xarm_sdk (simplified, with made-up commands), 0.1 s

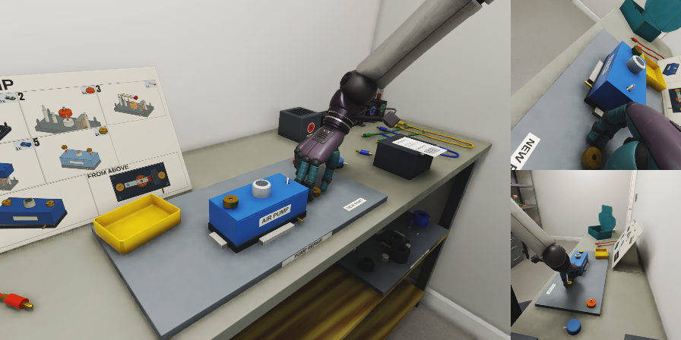R 544 61 31, 0 0 -100, -24 97 -1, 37, tips 14 21 125, 24 73 126, 7 73 125, -9 40 64, -22 40 57. Camera 72 455 369, 80 -41 -45, -43 -90 5
arm.set_servo_cartesian([544.5, 61.3, 30.8, -179.7, 0.2, -166.0])
arm.set_gripper_position(329)
arm.move_thumb(14.4, 20.6, 124.6)
arm.move_index(23.8, 72.7, 125.8)
arm.move_middle(6.5, 72.7, 125.3)
arm.move_ring(-9.5, 40.1, 64.2)
arm.move_little(-21.6, 40.4, 57.1)

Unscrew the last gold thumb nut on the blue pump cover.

arm.set_servo_cartesian([544.2, 60.9, 39.1, -179.7, 0.2, -166.0])
arm.set_gripper_position(332)
arm.move_thumb(14.5, 19.7, 124.6)
arm.move_index(23.8, 73.5, 125.8)
arm.move_middle(6.5, 72.5, 125.2)
arm.move_ring(-9.5, 40.1, 66.2)
arm.move_little(-21.5, 40.4, 58.3)
